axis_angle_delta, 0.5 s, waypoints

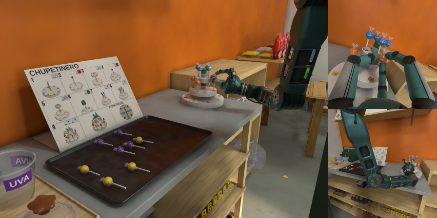R 576 -114 968, 98 1 19, 2 -100 -7, 18, tips 0 -18 152, 15 9 152, -15 8 153. Base. Camera -341 796 1237, 79 -51 -33, -55 -84 -1

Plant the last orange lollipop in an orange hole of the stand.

position: 0.1 -0.1 -0.7; rotation: -0.06 0.92 0.38 0.1; gripper: 0.3; thumb: 0.0 0.8 -0.4; index: -1.0 -0.7 -0.5; middle: 1.0 -0.8 -0.5
base: 0.0 0.0 0.0
